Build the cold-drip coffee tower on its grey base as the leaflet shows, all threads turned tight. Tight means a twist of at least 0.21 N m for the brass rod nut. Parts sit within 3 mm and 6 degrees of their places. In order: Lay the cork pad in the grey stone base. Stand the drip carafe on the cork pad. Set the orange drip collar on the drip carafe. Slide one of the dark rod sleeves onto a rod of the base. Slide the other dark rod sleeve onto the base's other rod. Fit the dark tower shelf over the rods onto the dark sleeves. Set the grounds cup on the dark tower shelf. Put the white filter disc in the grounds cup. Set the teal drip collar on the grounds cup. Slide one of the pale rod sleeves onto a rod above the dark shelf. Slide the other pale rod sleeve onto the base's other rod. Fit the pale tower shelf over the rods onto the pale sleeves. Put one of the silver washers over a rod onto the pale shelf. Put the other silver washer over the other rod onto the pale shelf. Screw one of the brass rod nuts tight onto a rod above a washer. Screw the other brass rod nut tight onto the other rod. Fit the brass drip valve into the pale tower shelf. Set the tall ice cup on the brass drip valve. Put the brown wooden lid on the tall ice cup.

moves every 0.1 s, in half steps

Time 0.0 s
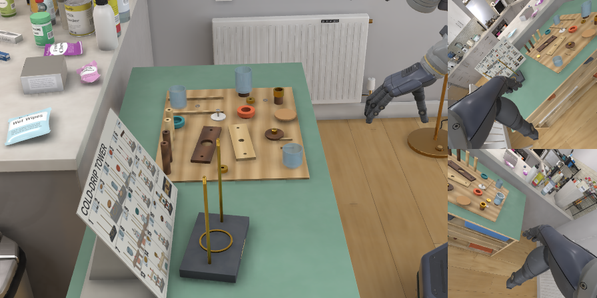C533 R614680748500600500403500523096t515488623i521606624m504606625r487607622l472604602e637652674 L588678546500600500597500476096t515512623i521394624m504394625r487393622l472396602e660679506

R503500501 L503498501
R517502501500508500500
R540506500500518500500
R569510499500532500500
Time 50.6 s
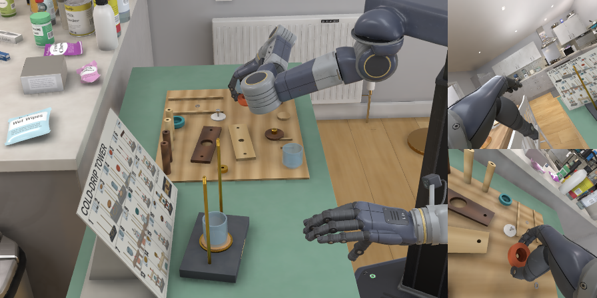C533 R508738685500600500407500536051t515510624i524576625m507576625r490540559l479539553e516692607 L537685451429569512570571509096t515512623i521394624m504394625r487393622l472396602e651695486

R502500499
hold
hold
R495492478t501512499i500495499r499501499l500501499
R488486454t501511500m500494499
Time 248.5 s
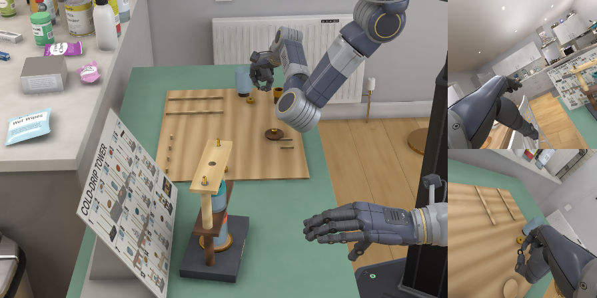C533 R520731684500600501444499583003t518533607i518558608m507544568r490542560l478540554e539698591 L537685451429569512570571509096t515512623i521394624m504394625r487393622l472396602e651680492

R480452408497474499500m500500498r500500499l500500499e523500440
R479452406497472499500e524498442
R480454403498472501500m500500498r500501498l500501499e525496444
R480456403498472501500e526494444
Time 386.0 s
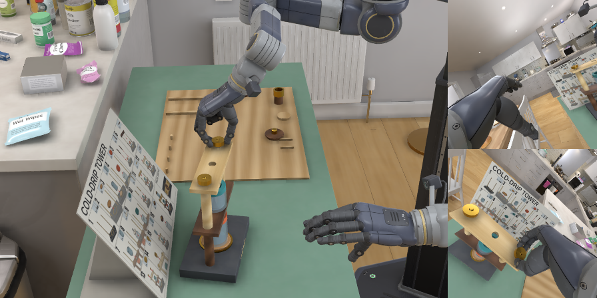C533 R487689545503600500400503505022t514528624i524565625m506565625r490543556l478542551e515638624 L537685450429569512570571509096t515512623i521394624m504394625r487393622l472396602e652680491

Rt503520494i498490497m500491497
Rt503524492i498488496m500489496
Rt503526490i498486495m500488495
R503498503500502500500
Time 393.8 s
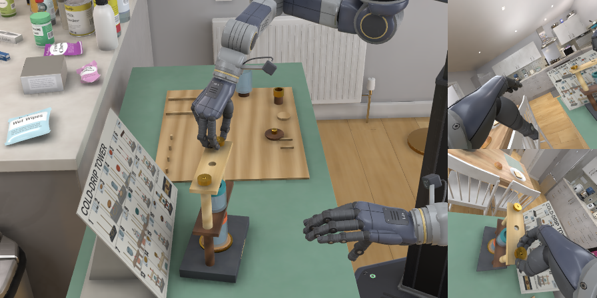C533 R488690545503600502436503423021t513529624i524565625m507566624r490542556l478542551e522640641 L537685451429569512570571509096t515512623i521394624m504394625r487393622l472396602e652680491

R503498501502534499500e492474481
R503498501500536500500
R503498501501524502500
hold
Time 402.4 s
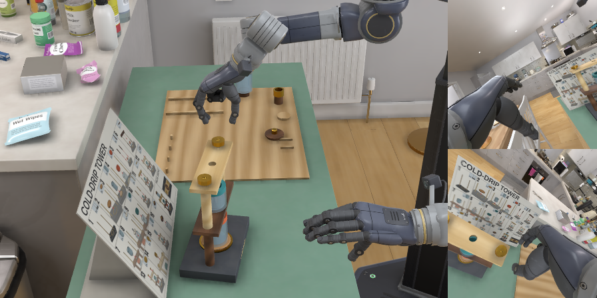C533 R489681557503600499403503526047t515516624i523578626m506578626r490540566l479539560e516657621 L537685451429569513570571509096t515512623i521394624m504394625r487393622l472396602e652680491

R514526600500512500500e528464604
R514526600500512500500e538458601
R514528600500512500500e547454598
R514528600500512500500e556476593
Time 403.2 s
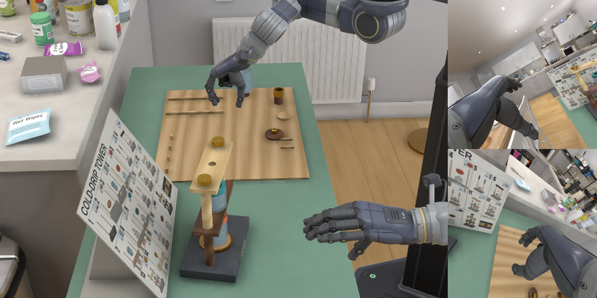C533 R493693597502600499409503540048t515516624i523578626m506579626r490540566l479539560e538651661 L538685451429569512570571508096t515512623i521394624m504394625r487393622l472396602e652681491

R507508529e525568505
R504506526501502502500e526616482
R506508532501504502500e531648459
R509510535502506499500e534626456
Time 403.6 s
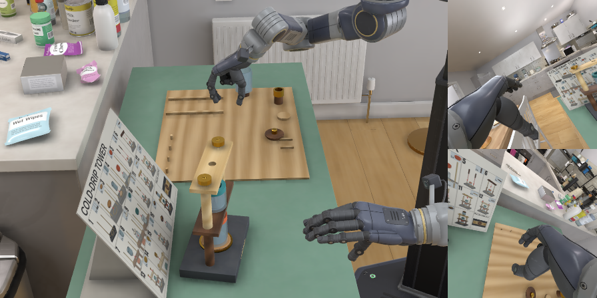C533 R494695603502600498410503543048t515516624i523578626m506579626r490540566l479539560e545674658 L537685451429569512570571509096t515512623i521394624m504394625r487393622l472396602e652680491

R511512543502506499500e542612447
R513514555501506502500e556616432
R516518564501508502500e564608423
R519520576503510501500e566592417
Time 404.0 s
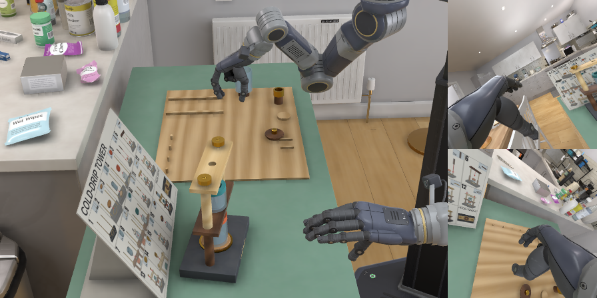C533 R496698616501600498412502548048t515516624i523578626m506579626r490540566l479539560e557699645 L537685451429569512570571508096t515512623i521394624m504394625r487393622l472396602e652680491

R524524589503512501500e568576414
R528528596502512499500e561560420
R529530600503512501500e552542431
R531528599503512501500e543530443
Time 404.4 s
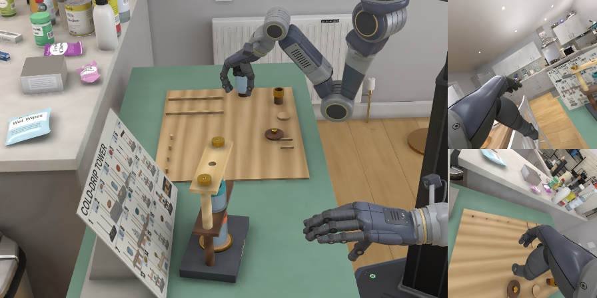C533 R502705637501600498417502556048t515516624i523578626m506579626r490540566l479539560e571712628 L537685451429569512570571509096t515512623i521394624m504394625r487393622l472396602e652680491

R535526598503512501500e533520450
R538526595503512501500e524514457
R539528593503512501500e514510464
R541526592503510501500e506508471
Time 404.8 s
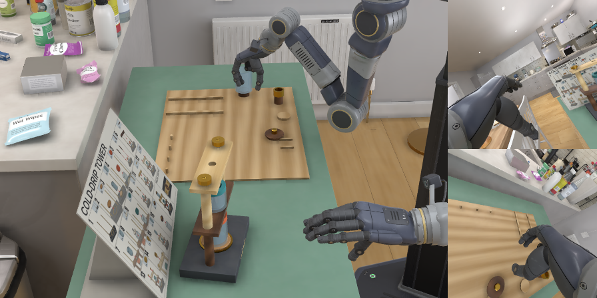C533 R510711657501600499422502563048t515516624i523578626m506579626r490540566l479539560e576716618 L538685451429569512570571509096t515512623i521394624m504394625r487393622l472396602e652680491

R546526593501510502500e501504477
R547526592501512502500e495502483
R549526590503512501500e490500488
R551526589503512501500e481498493
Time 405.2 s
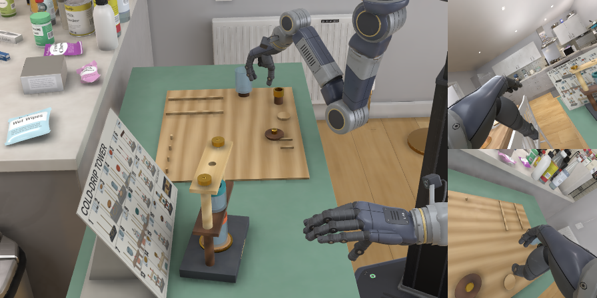C533 R521717677500600499428501569048t515516624i523578626m506579626r490540566l479539560e575716615 L538685451429569512570571508096t515512623i521394624m504394625r487393622l472396602e652680491

R553526588503512501500e475494499
R553526588502512499500e466492506
R553526588502512499500e458488513
R548534579501512502500e457486511
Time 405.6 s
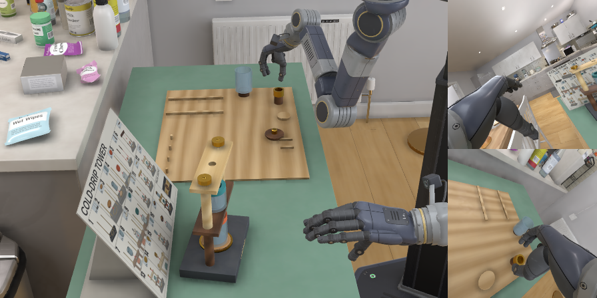C533 R532724697500600500434500575048t515516624i523578626m506579626r490540566l479539560e567714616 L537685451429569512570571509096t515512623i521394624m504394625r487393622l472396602e651680491

R540544567501510502500e462488506
R526548544502506499500e479494498
R515546521502504499500e501502489
R509532508
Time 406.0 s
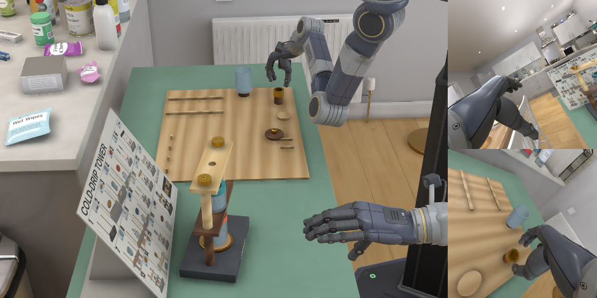C533 R536734705500600500437500578048t515516624i523578626m506579626r490540566l479539560e562712617 L537685451429569512570571508096t515512623i521394624m504394625r487393622l472396602e651680491

R503514503
hold
hold
hold
R500506500
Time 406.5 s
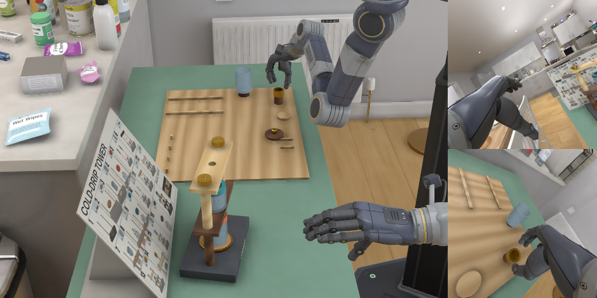C533 R536735705500600500437500578048t515516624i523578626m506579626r490540566l479539560e563713616 L537685451429569512570571508096t515512623i521394624m504394625r487393622l472396602e651680491

R498516501
R500526500
R501530502
R503524501
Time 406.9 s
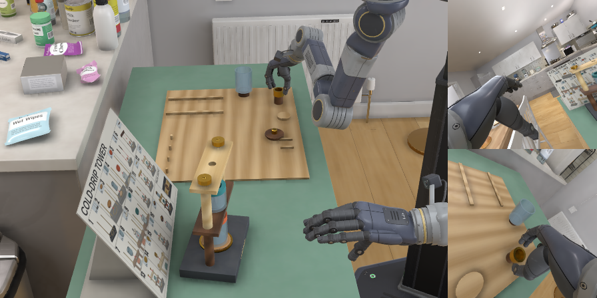C533 R536741705500600500437500578048t515516624i523578626m506579626r490540566l479539560e565714615 L537685451429569512570571509096t515512623i521394624m504394625r487393622l472396602e651680491

R503518501
R502510499
hold
R503498501
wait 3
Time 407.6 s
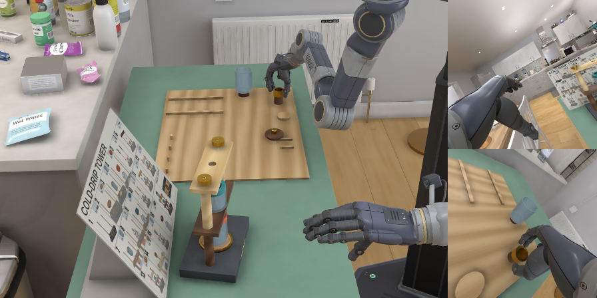C533 R536743705500600500437500578048t515516624i523578626m506579626r490540566l479539560e566714614 L537685451429569512570571509096t515512623i521394624m504394625r487393622l472396602e651680491

Rt500506500i500495499m500494499
hold
Ri500495500m500495500
Rt500504500i500496500m500495500
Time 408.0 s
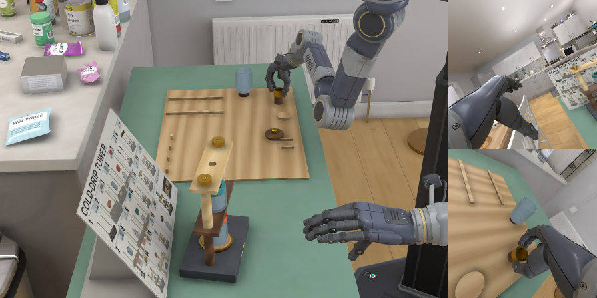C533 R536743705500600500437500578036t515521624i523572625m506573625r490540566l479539560e566714614 L537685451429569512570571509096t515512623i521394624m504394625r487393622l472396602e651680491

Rt500503500i500496500
Rt500503500i500496500m500495500
Rt500499500i500496500m500495500
Rt500501500i500501500m500499500
Rt500507499i500499500m500499499r500500499l500500499
Rt501514497i500497499m500497498r500500497l501500497
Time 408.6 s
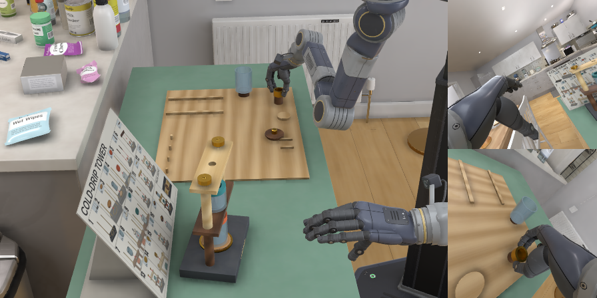C533 R536743705500600500437500578032t515522624i523569625m506569625r490540566l479539559e566714614 L537685451429569512570571509096t515512623i521394624m504394625r487393622l472396602e651680491

Ri500495499m500496498
Rm500494498r500500497l501501497
R503498501t500511498i499493499m500493498r500500497l501500497
R503496501l500500498
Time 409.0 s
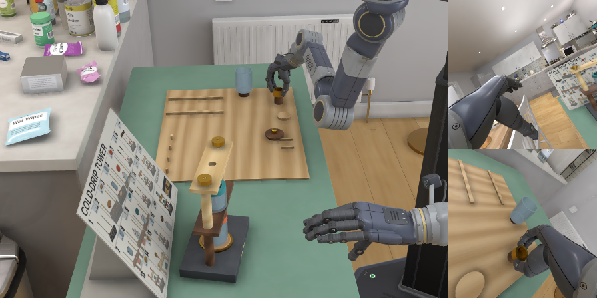C533 R536743705500600500437500578029t515525624i524569625m506569625r490540561l479539555e566714614 L537685451429569512570571509096t515512623i521394624m504394625r487393622l472396602e651680491

R503488501t501512497r500500497l500500498
R503476501t501513497l500500498
R503464501r500501497l500501498
R502458499l500501498
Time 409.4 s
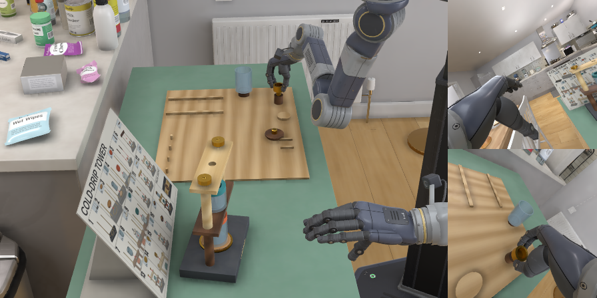C533 R536737705500600500437500578029t515524624i524568625m506568625r490540558l479540553e564713615 L537685451429569512570571508096t515512623i521394624m504394625r487393622l472396602e651680491

R502456499t501514497i499494498m500493498
R503456501r499501499l500501499
R503466501
R503484501
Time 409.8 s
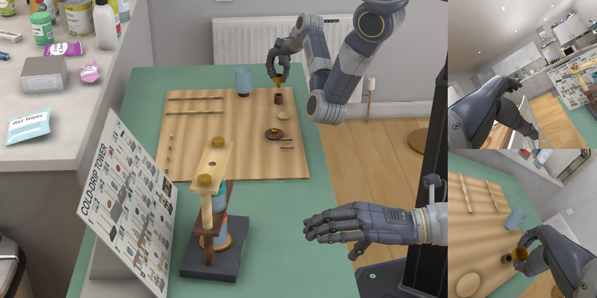C533 R536730705500600500437500578029t515525624i524568625m507568625r490541557l478541552e561712618 L537685451429569512570571508096t515512623i521394624m504394625r487393622l472396602e651680491

Rr500502499l500501499
hold
hold
R490490482500496500500t501512497
R475480462500490500500
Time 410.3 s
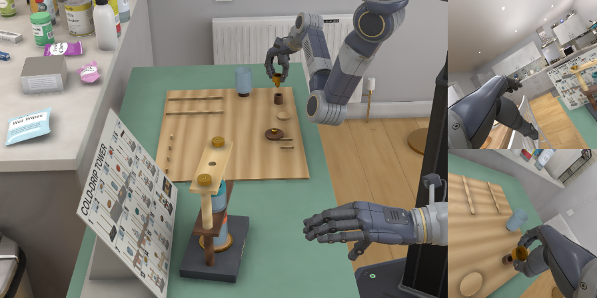C533 R534728702500600500436500577029t516525624i524568625m507568625r490543556l478542551e561712617 L537685451429569512570571508096t515512623i521394624m504394625r487393622l472396602e651680491

R460472439500486500500t501511498i499495499m499494498
R452466425500484500500
R447462418500482500500t500510498m500495498
R445462419498482501500
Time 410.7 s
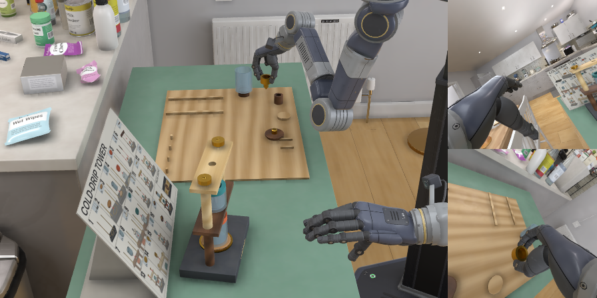C533 R523721686500600501427499568029t516524624i523569625m506568625r490543556l478542551e564714611 L537685451429569512570571509096t515512623i521394624m504394625r487393622l472396602e651680491

R445464419498482501500
R445464419498482501500
R447462418498482501500
R447460418498482501500
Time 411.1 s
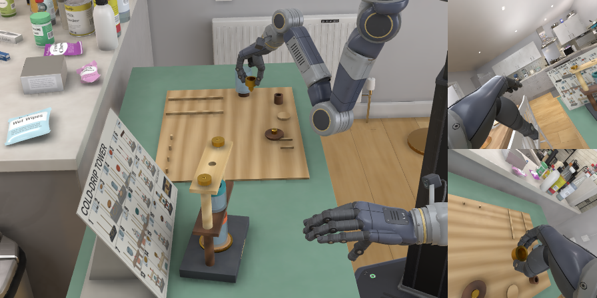C533 R510713667500600500418500557029t516524624i523569625m506568625r490543556l478542551e563714608 L537685451429569512570571508096t515512623i521394624m504394625r487393622l472396602e651680491

R445462419500482500500
R445462419500480500500
R447462418498480501500
R447460418498482501500
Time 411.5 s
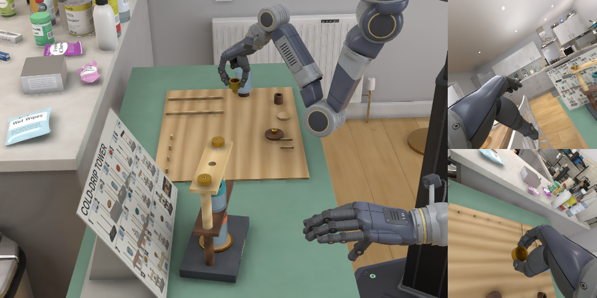C533 R498705649500600500411500545029t516524624i523569625m506568625r490543556l478542551e558712605 L537685451429569512570571508096t515512623i521394624m504394625r487393622l472396602e652680491

R450462415500482500500
R454464414500482500500
R458464411498480501500
R461462409498480501500
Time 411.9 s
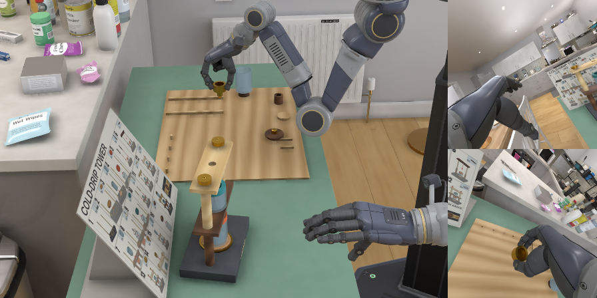C533 R487698629500600500405500531029t516524624i523569625m506568625r490543556l478542551e551708601 L537685451429569512570571509096t515512623i521394624m504394625r487393622l472396602e652680491

R465464408500480500500
R470466405500480500500
R476466403499480503500
R480466402499480503500
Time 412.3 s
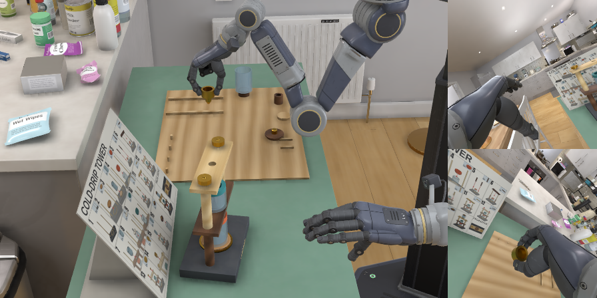C533 R480691608500600500401500517029t516524624i523569625m506568625r490543556l478542551e546704595 L537685451429569512570571509096t515512623i521394624m504394625r487393622l472396602e652680491

R484468400500482500500
R490470400500482500500
R496472399498482501500
R501472397498482501500
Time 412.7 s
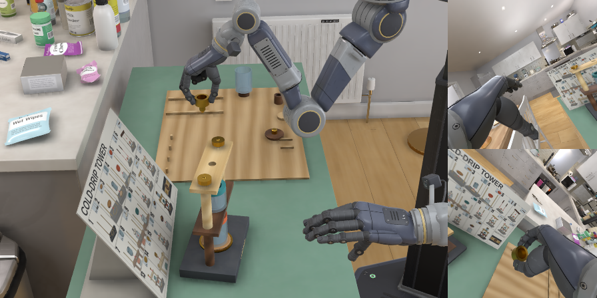C533 R477685585500600500400500503029t516524624i523569625m506568625r490543556l478542551e542700587 L537685451429569512570571509096t515512623i521394624m504394625r487393622l472396602e652680491

R506474398500480500500
R510476398500480500500
R514476397498482501500
R516476397498482501500
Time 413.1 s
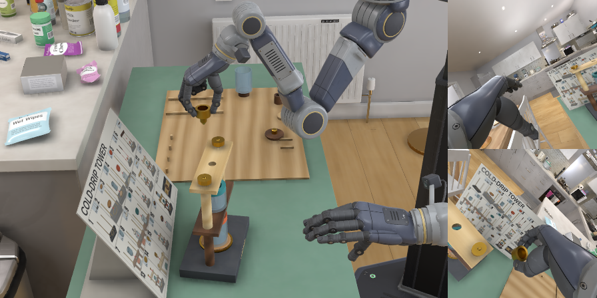C533 R479680562500600500401500488029t516524624i523569625m506568625r490543556l478542551e541695579 L537685451429569512570571509096t515512623i521394624m504394625r487393622l472396602e652680491

R517478398500482500500e498478465
R517478398500482500500
R516478397498482501500
R515480399499482503500
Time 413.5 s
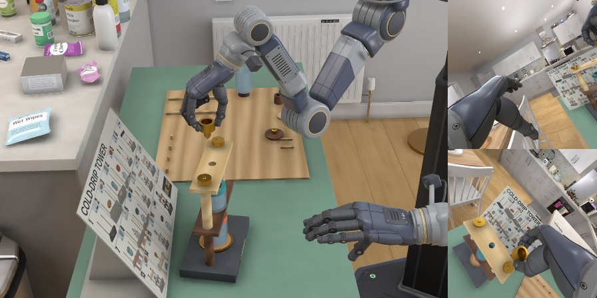C533 R482676539500600500403500475029t516524624i523569625m506568625r490543556l478542551e541690570 L537685451429569512570571508096t515512623i521394624m504394625r487393622l472396602e652680491

R515492414499484503500
R512508431498488501500
R508524460498492501500
R504532486
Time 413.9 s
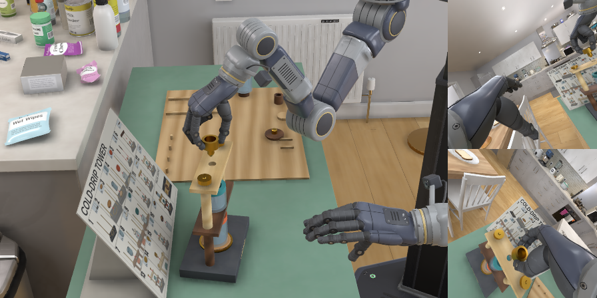C533 R484679526500600500406500467029t516524624i523569625m506568625r490543556l478542551e543689566 L537685451429569512570571509096t515512623i521394624m504394625r487393622l472396602e652680491

R504520499
R503504503
hold
hold
R503498501
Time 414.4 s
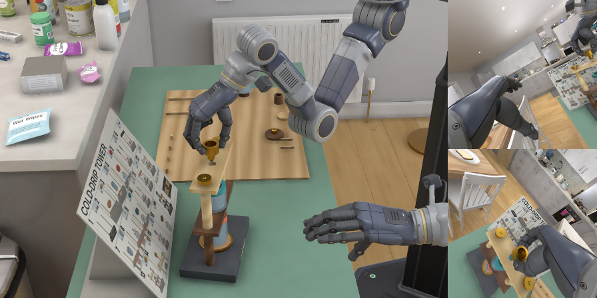C533 R484681526499600500406499467029t516524624i523569625m506568625r490543556l478542551e544691567 L537685451429569512570571509096t515512623i521394624m504394625r487393622l472396602e652680492

hold
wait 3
R503502503
R505506503
R505508503
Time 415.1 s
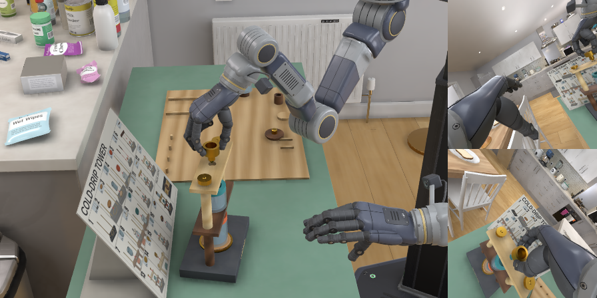C533 R484682526499600500406499467029t516524624i523569625m506568625r490543556l478542551e545691567 L537685451429569512570571509096t515512623i521394624m504394625r487393622l472396602e652680491

R503506501
R503508501
R503512501
R503518501
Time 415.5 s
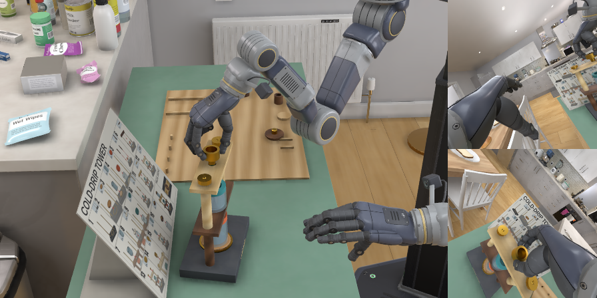C533 R484685526499600500406499467029t516524624i523569625m506568625r490543556l478542551e546693568 L537685451429569512570571509096t515512623i521394624m504394625r487393622l472396602e652680491

R503520501
R503516501500500500500
R503512501
hold
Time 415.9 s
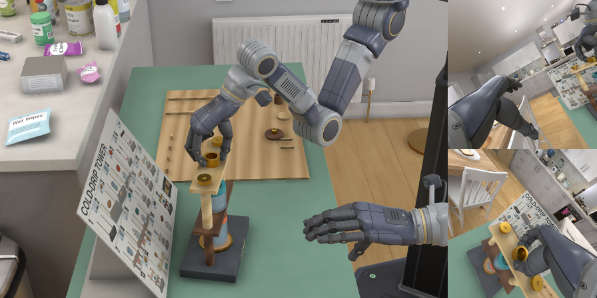C533 R484689526500600500406500467029t516524624i523569625m506568625r490543556l478542551e548695569 L537685451429569512570571509096t515512623i521394624m504394625r487393622l472396602e652680491

hold
hold
R503498501
Rt499509498i500496499m500495499
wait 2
